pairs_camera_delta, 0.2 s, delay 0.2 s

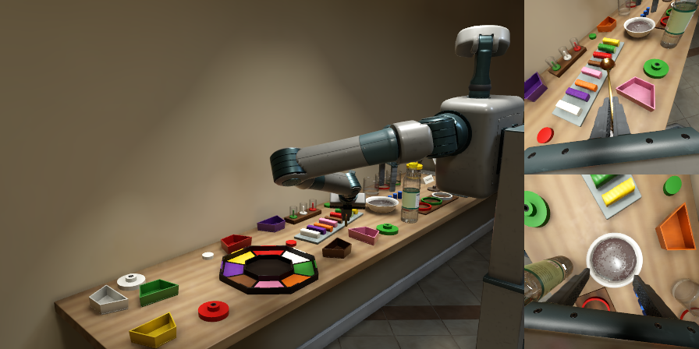R 597 57 2264, 1 97 25, -25 -24 94, 94. L 331 168 1866, 11 51 85, 99 2 -14, 6. Base. Camera 764, -1 -97 -26

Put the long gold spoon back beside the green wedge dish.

R: position x=-1 y=-1 z=-1 rotation rx=+0.1 ry=+0.0 rz=+0.0 | L: position x=-123 y=+20 z=-69 rotation rx=+0.0 ry=-11.8 rz=-3.1 grip=-6 | base forward=+0 left=+0 turn_left=+0.0
